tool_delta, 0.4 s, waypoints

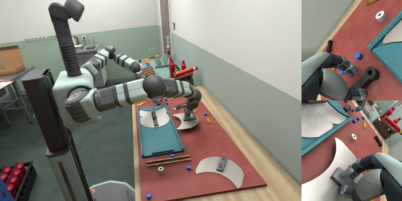R 153 585 962, -1 100 0, -3 0 100, 19, tips 12 23 104, 20 55 106, 5 55 105, -8 35 48. L -14 592 1244, -1 100 -1, -98 -1 -18, 34, tips 13 -16 105, 20 -62 106, 6 -63 105, -8 -33 55. Base. Camera 1434, -4 43 90, 99 10 0

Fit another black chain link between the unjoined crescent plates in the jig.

R549477472500499552485t502516495i499490497m500492497r500501499 L501502499500500500501t500500500i500499500m500500500r500500500 B500500500
